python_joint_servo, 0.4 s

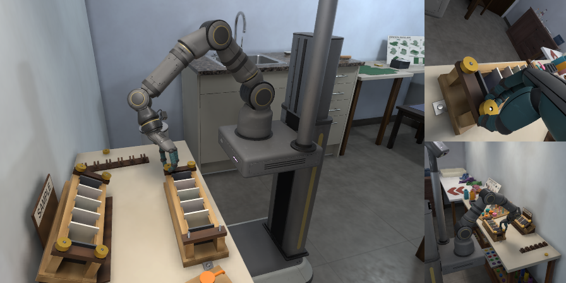R joints -1 32 10 98 32 66 -126, 418 158 89, 0 0 -100, -49 87 0, 19, tips 13 21 105, 20 52 106, 5 53 105. Torso joints 508. Base. Camera 505 902 540, -26 -86 -44, -96 29 1
arm.servo_j([-0.023, 0.564, 0.179, 1.717, 0.563, 1.157, -2.202])
arm.gripper.move(0.019)
arm.move_thumb(0.013, 0.021, 0.105)
arm.move_index(0.020, 0.052, 0.106)
arm.move_middle(0.005, 0.053, 0.105)
torso.move(0.508)
base.move(0.000, 0.000, 0.000)

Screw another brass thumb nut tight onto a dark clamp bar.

arm.servo_j([0.010, 0.309, 0.177, 2.114, 0.963, 0.635, -1.871])
arm.gripper.move(0.004)
arm.move_thumb(0.015, 0.040, 0.099)
arm.move_index(0.019, 0.044, 0.103)
arm.move_middle(0.005, 0.044, 0.102)
